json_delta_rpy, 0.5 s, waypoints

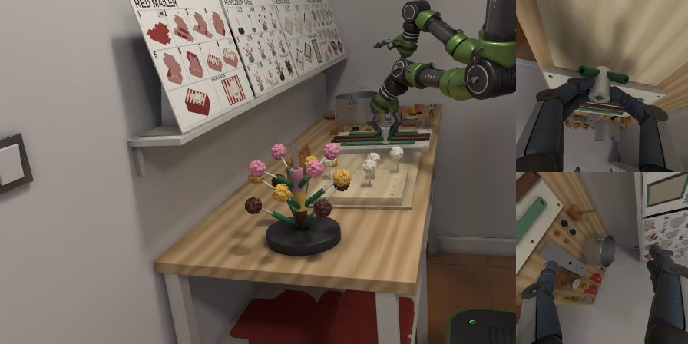R 458 -507 308, 68 -52 -52, 41 -31 86, 126, tips 0 -75 146, 12 74 147, -12 74 147. L 429 -169 111, 8 -45 -89, 98 17 0, 20, tips 0 18 143, 12 -18 146, -12 -21 146. Base. Camera 191 1496 507, 38 -88 -29, -92 -36 -12

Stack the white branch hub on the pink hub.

{"right": {"position": {"x": 0.1, "y": 0.3, "z": 0.1}, "rotation": {"roll": -0.1, "pitch": 0.0, "yaw": 0.0}, "index": {"index_x": 0.0, "index_y": -0.1, "index_z": 0.0}, "middle": {"middle_x": 0.0, "middle_y": -0.1, "middle_z": 0.0}}, "left": {"position": {"x": 29.9, "y": 174.8, "z": 71.3}, "rotation": {"roll": 0.3, "pitch": 1.2, "yaw": 10.6}, "grip": 0.04, "thumb": {"thumb_x": 0.0, "thumb_y": -21.1, "thumb_z": -9.1}, "index": {"index_x": 0.0, "index_y": 18.7, "index_z": -7.1}, "middle": {"middle_x": 0.0, "middle_y": 20.8, "middle_z": -8.0}}, "base": {"forward": 0.0, "left": 0.1, "turn_left": 0.0}}
